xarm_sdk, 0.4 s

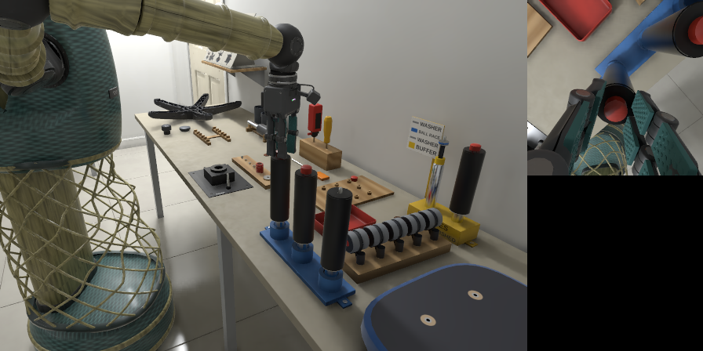R 747 -322 263, 0 0 -100, -49 -87 0, 31. Base. Camera 754 -1142 561, -6 91 -42, 100 6 0
arm.set_servo_cartesian([747.0, -322.1, 263.1, -179.8, 0.1, -29.4])
arm.set_gripper_position(237)
base.move(0.0, 0.0, 0.0)

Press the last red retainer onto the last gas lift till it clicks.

arm.set_servo_cartesian([747.1, -320.8, 274.6, -179.9, 0.2, -29.3])
arm.set_gripper_position(235)
